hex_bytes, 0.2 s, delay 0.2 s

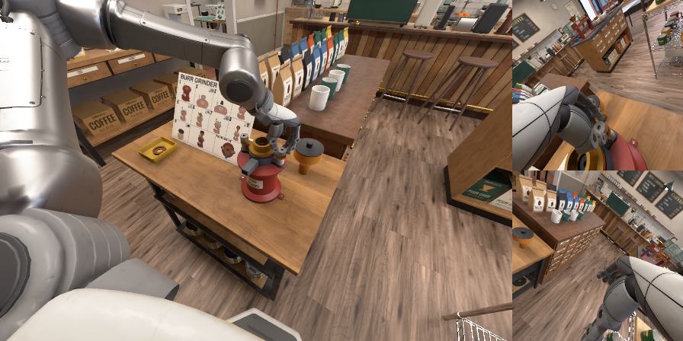R 500 102 76, 0 100 0, 42 0 91, 104, tips 9 -10 133, 25 112 135, 7 113 135, -11 113 131. L 72 334 412, 0 100 0, -88 0 -47, 17, tips 16 -34 134, 27 -67 135, 6 -67 136, -11 -47 60. Base. Head 25 45. Camera 546, 0 71 70, 100 0 0

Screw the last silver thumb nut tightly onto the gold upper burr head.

8008008008008008000008008008008008008008008008008008008007FE7FD7EE7FE7FF6C6D0A8008008008008008008007E37FF800800800800800800800800
